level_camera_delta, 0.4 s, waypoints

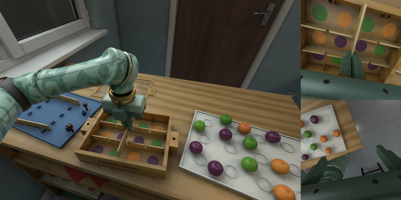R 530 153 125, 0 100 0, 90 0 -44, 110. L -71 371 295, 0 100 0, 98 0 -20, 3. Base. Head 26 41. Camera 456, 0 66 75, 100 0 0

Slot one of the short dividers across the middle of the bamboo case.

R500500500 L500526500500500500497 B500500500
